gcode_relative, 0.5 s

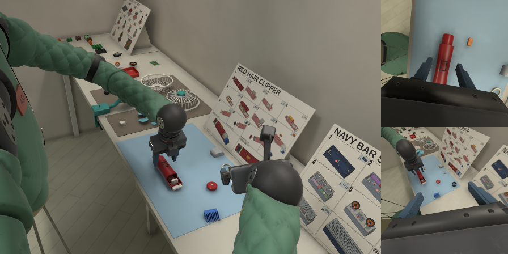R 578 -247 301, 38 76 -52, 92 -35 15, 110. L 532 152 56, -1 29 -96, 100 1 0, 58. Camera 189 -717 785, 38 75 -54, 90 -43 3

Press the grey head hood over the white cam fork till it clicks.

T1 G91 G1 X0.3 Y0.2 Z-0.1
T2 G91 G1 X51.1 Y6.3 Z14.7 A0.7 B-0.4 C-43.5 S58.1
